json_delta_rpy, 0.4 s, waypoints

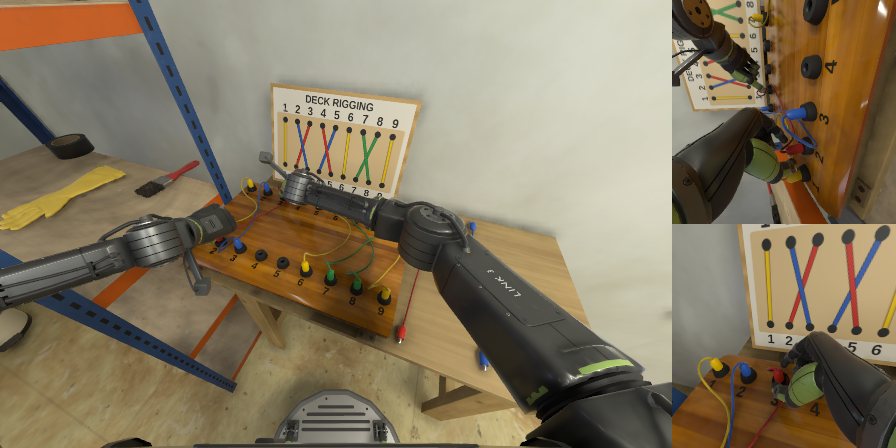R 679 164 86, 33 58 -74, 90 -42 7, 15, tips 15 26 124, 15 68 125, 7 43 73, -10 41 62, -22 40 58. L 490 310 94, 49 53 -70, -70 71 5, 15, tips 15 -25 124, 15 -68 125, 7 -43 74, -10 -40 67, -21 -39 60. Base. Head 0 46. Camera 104 3 525, 69 0 -72, 0 -100 0

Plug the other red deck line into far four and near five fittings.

{"right": {"position": {"x": -14.1, "y": -25.3, "z": 74.6}, "rotation": {"roll": -3.6, "pitch": -1.1, "yaw": 2.9}, "thumb": {"thumb_x": 0.0, "thumb_y": 0.2, "thumb_z": 1.0}, "index": {"index_x": -0.1, "index_y": -0.5, "index_z": 0.0}, "middle": {"middle_x": -1.0, "middle_y": 0.1, "middle_z": 1.5}, "ring": {"ring_x": 0.1, "ring_y": -1.1, "ring_z": 3.8}, "little": {"little_x": 0.8, "little_y": -0.6, "little_z": 1.3}}, "left": {"position": {"x": -16.6, "y": -18.1, "z": 52.0}, "rotation": {"roll": -0.5, "pitch": 3.4, "yaw": -2.2}, "thumb": {"thumb_x": 0.2, "thumb_y": 0.1, "thumb_z": 0.0}, "index": {"index_x": -0.1, "index_y": -0.2, "index_z": 0.0}, "middle": {"middle_x": -0.8, "middle_y": 0.1, "middle_z": 0.1}, "little": {"little_x": 0.2, "little_y": 0.0, "little_z": 0.1}}}
